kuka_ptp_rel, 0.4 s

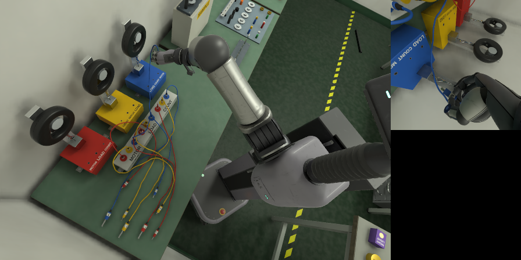R joints 147 46 -81 104 -47 67 -29, 183 -692 210, 6 -86 -50, 100 4 5, 3, tips 16 26 91, 16 45 92, 6 37 53, -9 36 48. Torso joints 814. Base. Camera 428 -128 891, -31 -24 -92, -86 48 17

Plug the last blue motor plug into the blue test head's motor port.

PTP_REL {A1 -0.24, A2 0.93, A3 -0.11, A4 -1.02, A5 0.24, A6 0.73, A7 -0.87}
GRIP(0.0)
